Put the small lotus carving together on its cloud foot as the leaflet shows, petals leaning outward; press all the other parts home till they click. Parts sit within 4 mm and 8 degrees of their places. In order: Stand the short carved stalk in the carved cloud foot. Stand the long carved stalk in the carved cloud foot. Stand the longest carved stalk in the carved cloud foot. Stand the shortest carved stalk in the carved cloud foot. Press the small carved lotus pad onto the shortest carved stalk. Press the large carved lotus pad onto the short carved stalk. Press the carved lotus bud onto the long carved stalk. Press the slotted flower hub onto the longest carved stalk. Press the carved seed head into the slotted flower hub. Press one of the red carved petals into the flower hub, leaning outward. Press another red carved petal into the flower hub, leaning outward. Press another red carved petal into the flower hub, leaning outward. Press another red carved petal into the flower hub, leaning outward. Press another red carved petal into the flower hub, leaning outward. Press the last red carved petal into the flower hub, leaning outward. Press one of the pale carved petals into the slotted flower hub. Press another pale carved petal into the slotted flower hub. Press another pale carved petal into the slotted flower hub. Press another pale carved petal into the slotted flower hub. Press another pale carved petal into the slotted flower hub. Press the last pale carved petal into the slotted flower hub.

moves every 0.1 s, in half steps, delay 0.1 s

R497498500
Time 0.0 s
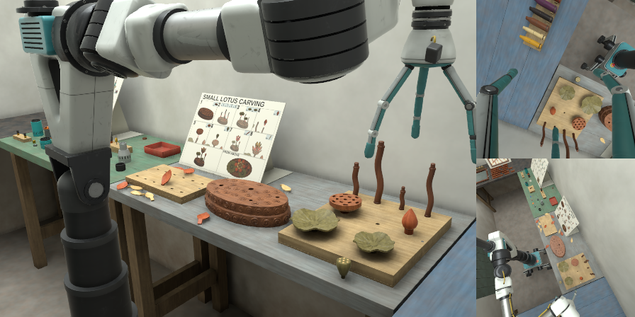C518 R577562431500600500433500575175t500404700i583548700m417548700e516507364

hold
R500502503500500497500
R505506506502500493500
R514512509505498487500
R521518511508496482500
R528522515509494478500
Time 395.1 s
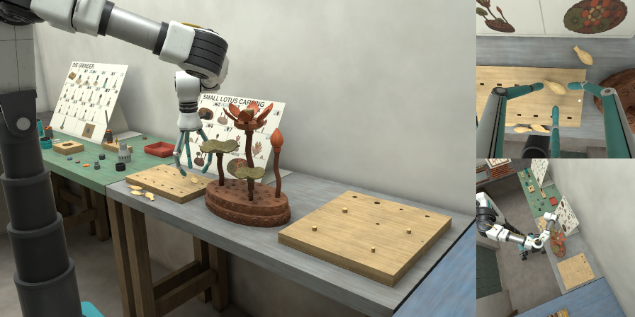C518 R458624590498600505530506405059t500464700i531518699m469518700e477523503

hold
R499508499
R500516497500502500500
R500524494500504500500
R502526496
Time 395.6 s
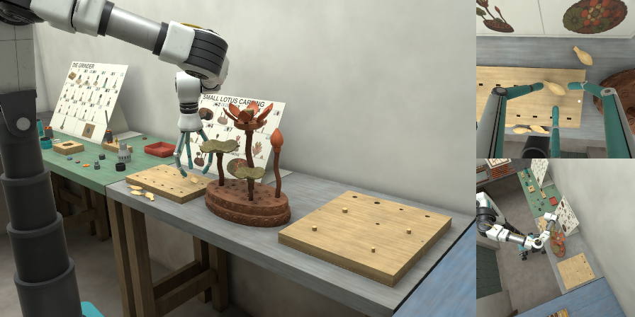C518 R459625589498600505530506405059t500464700i531518699m469518700e477523503

R500526497
R499524499500502500500
R497518500
R497512500
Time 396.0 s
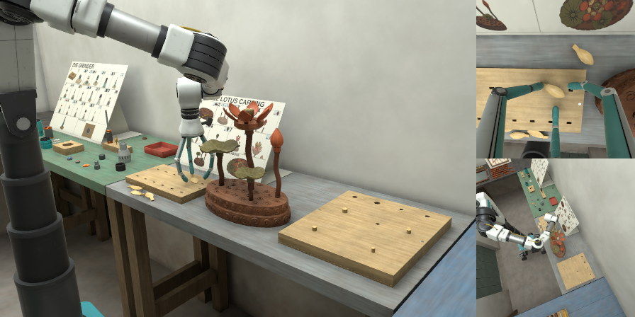C518 R459629589498600505529506404059t500464700i531518699m469518700e476525503

hold
hold
hold
hold
Ri495497500m506497500
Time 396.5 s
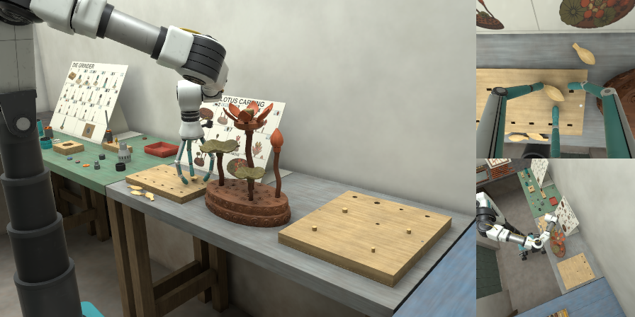C518 R459631589498600506528506404059t500464700i531518699m469518700e476526503

Ri497498502m503498502
Ri497498502m503498502
Ri497498502m503498502
Ri495497501m505497500
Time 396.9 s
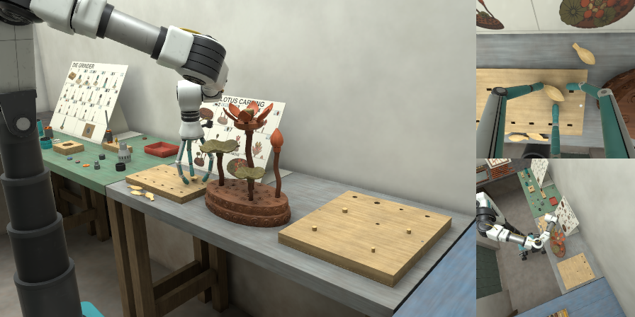C518 R459631589498600506528506404054t500464700i528516701m472516702e476526503

Ri495497500m506497500
R497500500i494496500m507496499
Ri494496500m506497500
Ri494497500m506497500
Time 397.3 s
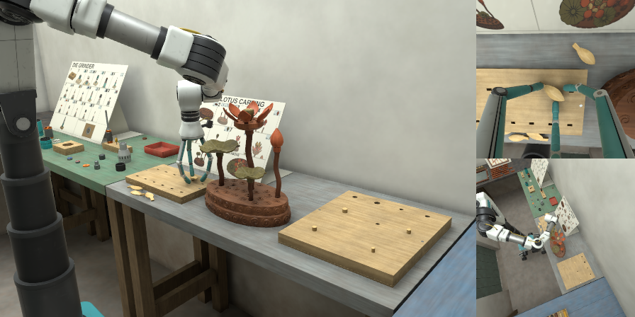C518 R459631589498600506528506404043t500464700i521512702m480511701e476526503

Ri493496499m506497499
Ri493496499m507496499
Ri493496499m506496499
Ri494496499m506496499
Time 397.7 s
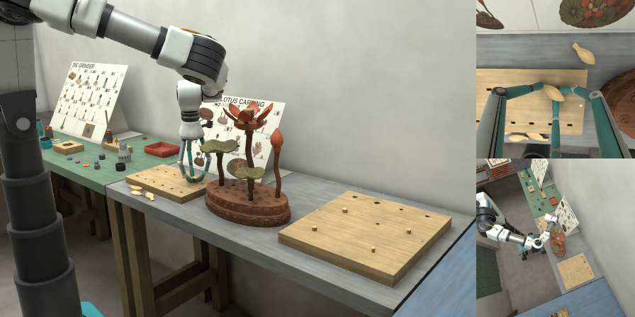C518 R459631589498600506528506404031t500464700i513507701m487507701e476526503

Ri494496499m506496499
hold
R497498500
R497496500
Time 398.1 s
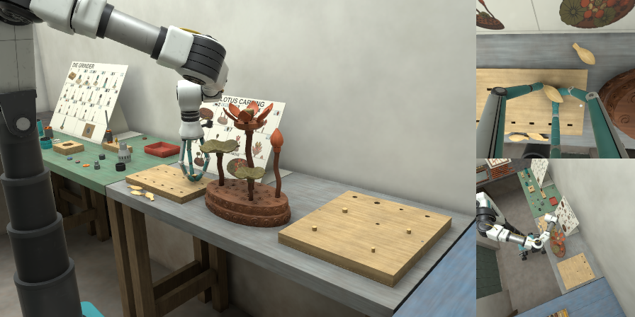C518 R459631589498600506528506404021t500463700i507503700m493504700e476526503

R497490503
R497482506
R495474510
R494468514
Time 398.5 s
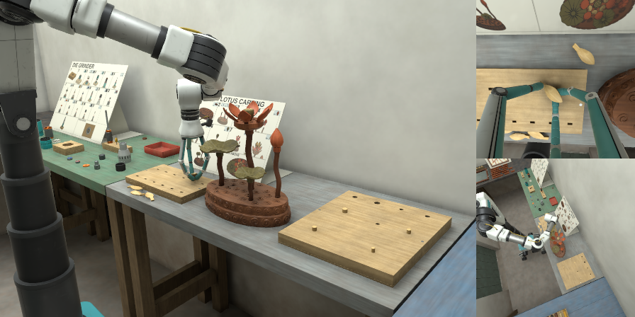C518 R459629589498600506528506404020t500464700i506503700m494503700e476526503

R491466522
R489466526
R487470531
R489476529
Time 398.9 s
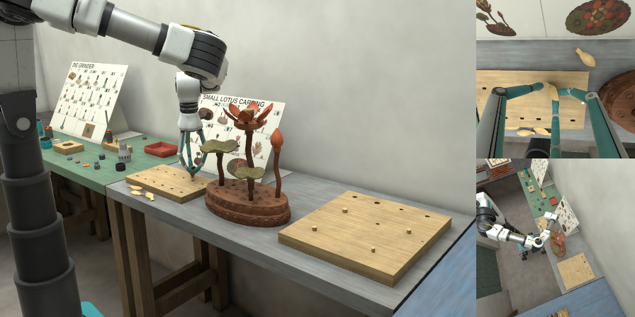C518 R458624593498600505528506404020t500464700i506503700m494503700e477524505

R491484522
hold
hold
hold
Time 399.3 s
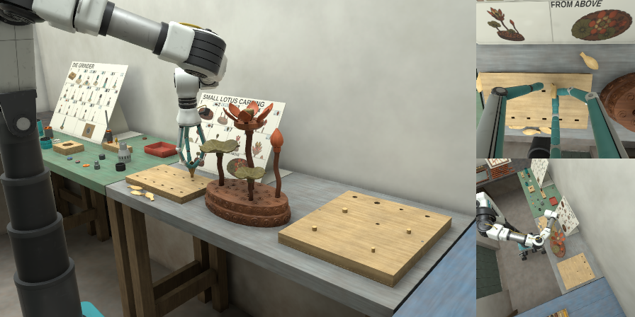C518 R457622596498600505528506404020t500464700i506503700m494503700e476523509

Rt500503500i496499500m503499500
Rt500505500i496498500m504498500
Rt500505500
Rt500505500i497499499
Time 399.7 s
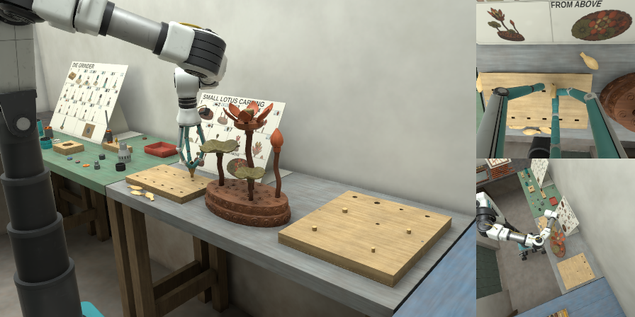C518 R457622596498600505528506404016t500468700i505502701m495502700e476523509

Rt500505500
Rt500505500
Rt500505500
Rt500505500
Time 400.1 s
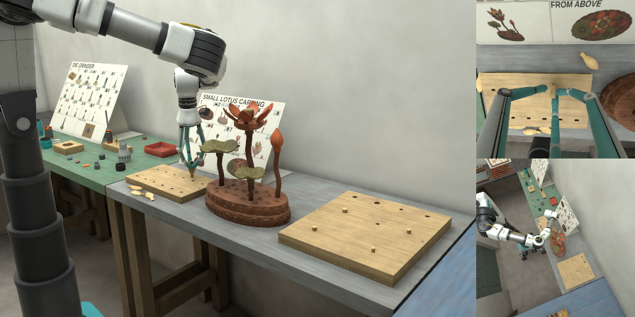C518 R457622596498600505528506404012t500474700i505502701m495502701e476523509

Rt500505500
Rt500505500
Rt500505500
Rt500505500
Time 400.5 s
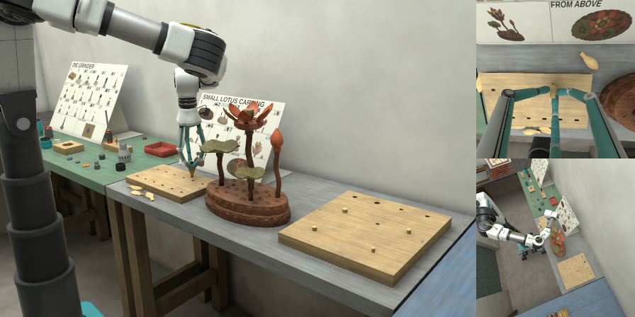C518 R457622596498600505528506404007t500481700i505502701m495502701e476523509

Rt500505500
Rt500505500
Rt500502499i495498498m506498498
Rt500507497i488494495m512494495
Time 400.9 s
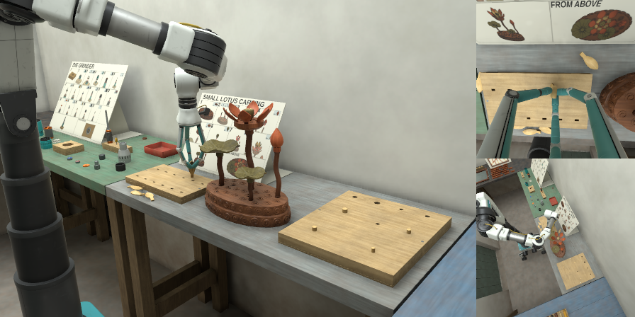C518 R457622596498600505528506404004t500485700i505502701m495502701e476523509

Rt500512495i482490491m518490491
Rt500513495i480489490m520489490
hold
hold
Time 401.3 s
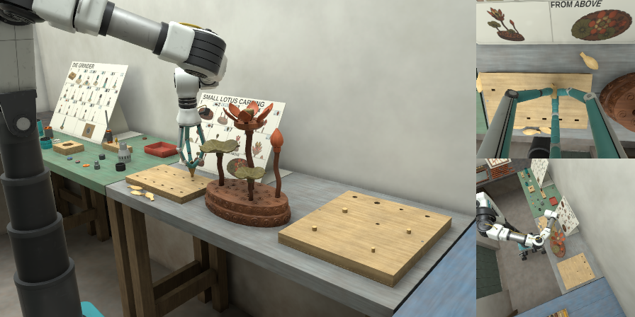C518 R457622596498600505528506404001t500487698i504501700m496501700e476523509

R497490500
R497482500
R499472501
R497468500
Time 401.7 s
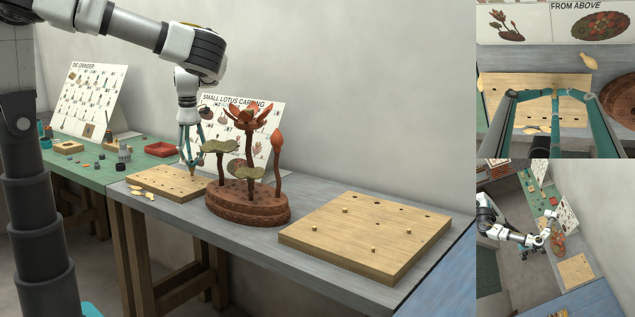C518 R457620596498600505528506404001t500487698i504501700m496501700e477523509

R497466503
R496468501
R497476500
R497486500
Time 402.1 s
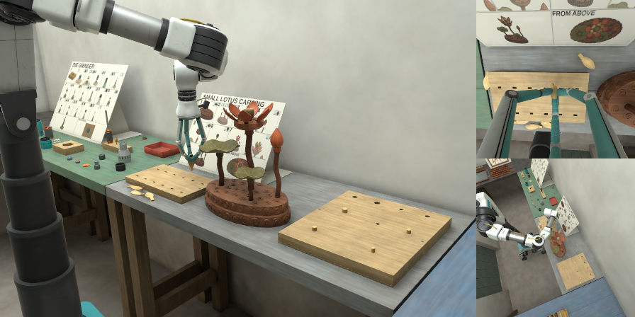C518 R457615596498600506528506404001t500487698i504501700m496501700e478520508

hold
hold
hold
R501488499499502501500
R507472493499504501500
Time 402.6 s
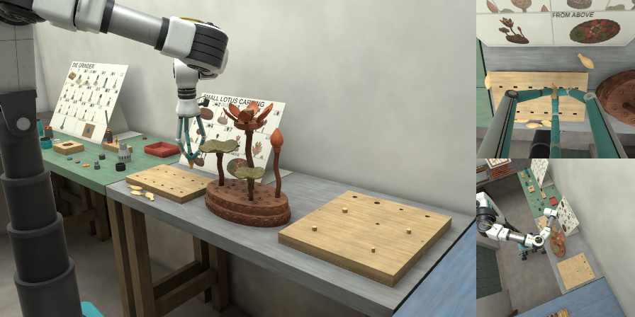C518 R457614596498600505528506404001t500487698i504501700m496501700e478520508

R522444483494512503500
R537416469491520505500
R554392456488530508500
R566376448485536511500e525438453
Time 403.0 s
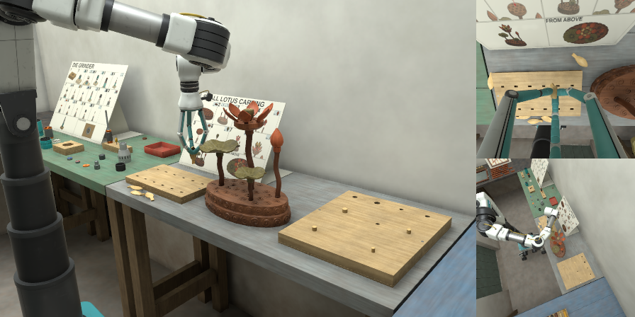C518 R461605593497600503521503402001t500487698i504501700m496501700e480514504

R572366442483540511500e523432454
R576364441481542509500e520430460
R576364441480542510500
R576364441478542509500
